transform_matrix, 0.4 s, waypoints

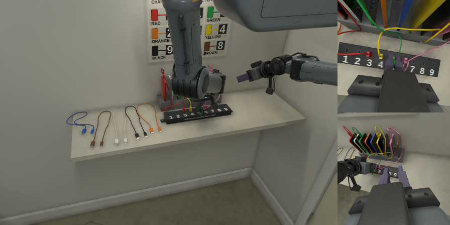R 364 -174 1004, 76 27 -59, 34 -94 0, 26. L 435 0 848, 50 0 -87, 0 -100 0, 7. Base. Camera -553 434 1514, 80 -23 -56, -27 -96 1
right matrix: 0.556 0.339 0.759 0.364 0.203 -0.941 0.272 -0.174 0.806 0.003 -0.592 1.004; gripper: 0.026
left matrix: 0.868 -0.002 0.497 0.435 -0.002 -1.000 -0.001 0.000 0.497 0.000 -0.868 0.848; gripper: 0.007
base: 0.000 0.000 0.000

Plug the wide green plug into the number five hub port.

left matrix: 0.867 -0.002 0.499 0.438 -0.002 -1.000 -0.001 0.001 0.499 0.000 -0.867 0.846; gripper: 0.000
